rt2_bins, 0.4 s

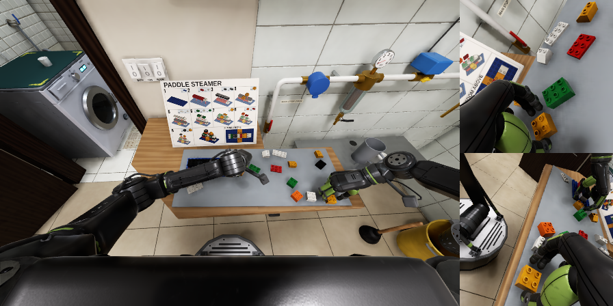R 302 -392 35, -10 1 -99, 10 100 0, 41, tips 15 19 124, 24 75 125, 6 74 125, -10 40 66, -21 39 60. L 425 -51 36, 5 11 -99, -88 47 0, 42, tips 14 -18 124, 24 -75 125, 7 -75 125, -10 -41 66, -21 -40 60. Base. Head 0 54. Camera 95 -3 608, 59 0 -81, 0 -100 0

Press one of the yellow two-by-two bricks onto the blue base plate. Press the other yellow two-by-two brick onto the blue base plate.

0 128 127 125 128 128 128 158 128 132 128 128 123 128 128 123 128 128 128 128 128 128 128 128 129 126 128 128 128 157 128 123 128 128 132 128 128 133 128 128 128 128 128 128 128 128 128 128 128 128
